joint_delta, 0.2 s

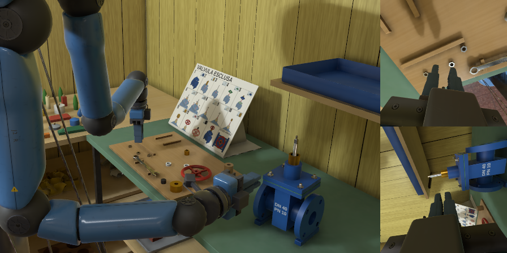R joints -7 -10 102 88 -40 2, 521 -16 1001, 68 73 0, 0 0 -100, 7. L joints 76 4 99 1 -103 -77, 172 583 848, 1 0 -100, -2 -100 0, 21. Torso joints 730. Base. Camera 373 -938 1497, 0 93 -37, 100 1 2

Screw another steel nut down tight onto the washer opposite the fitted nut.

R500500500500500500502 L549530447495523485500
